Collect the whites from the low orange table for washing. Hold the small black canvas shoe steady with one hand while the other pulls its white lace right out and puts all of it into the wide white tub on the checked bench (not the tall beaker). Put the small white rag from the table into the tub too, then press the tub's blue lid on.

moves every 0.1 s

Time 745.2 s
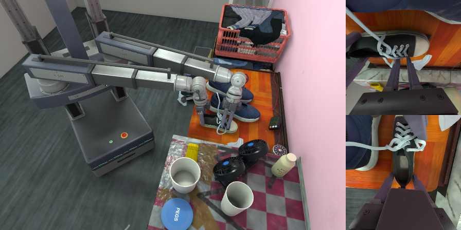C553 R540722413520598495475501403051e503661420 L564717398486589457598508484016e550661435

hold
L499499501
hold
hold
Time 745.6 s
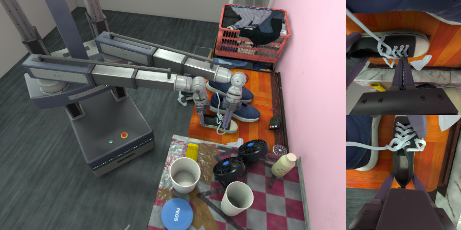C553 R540722413520598495475500403051e503661421 L564717399486589457598508484000e550661435

hold
hold
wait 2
L499495497497498503500
L499490493494495507500
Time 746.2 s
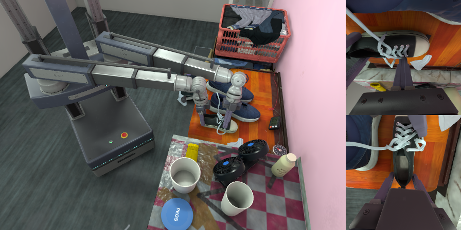C553 R540722413520598495475500403051e503661421 L564717398485588456598509485000e550661436

L499484488492488515500
L499479484492480522500
L499477483495472530500
L498477482498469534500
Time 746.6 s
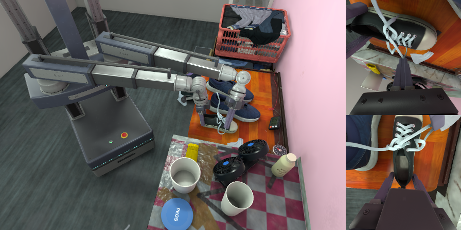C553 R540722413520598495475500403051e503661421 L564710393475578443593536507000e556661438

L498478482502468536500
L498479483504469537500
L497479483506470538500
L496478483506471539500
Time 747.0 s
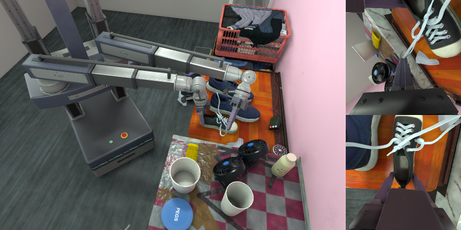C553 R540722413520598495475500403051e503661421 L563702386465566433554572543000e561661437

L495478483507471540500
L496478484508472540500
L496479484509474540500
L496479485509476539500
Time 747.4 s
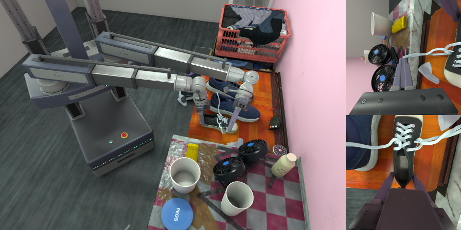C553 R540722413520598495475500403051e503661421 L562695380460553425492579561000e563661435

L496482487507481532500
L497487491505487523500
L498492495503493512500
L499496498501497505500
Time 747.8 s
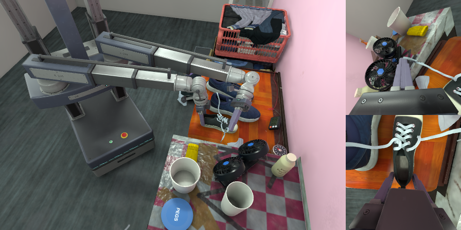C553 R540723413520598495475500403051e503661421 L561690376458546421455565561000e563661434

hold
L499498500
hold
hold
